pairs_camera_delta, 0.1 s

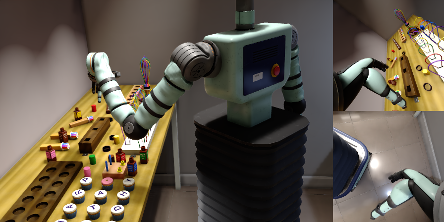R 548 353 1803, 28 89 -37, -15 42 89, 81, tips 13 -10 103, 18 89 104, 3 90 105. L -287 -64 1523, -7 90 43, 31 43 -85, 81, tips 13 10 103, 18 -89 104, 3 -90 105. Base. Camera 1588, -6 -93 -37

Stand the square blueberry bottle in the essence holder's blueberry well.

R: position x=+0 y=+0 z=+0 thumb thumb_x=+0 thumb_y=+0 thumb_z=+0 index index_x=+0 index_y=+0 index_z=+0 middle middle_x=+0 middle_y=+0 middle_z=+0 | L: position x=+13 y=+48 z=-44 rotation rx=-1.4 ry=+9.4 rz=+7.1 | base forward=+0 left=+0 turn_left=+0.0
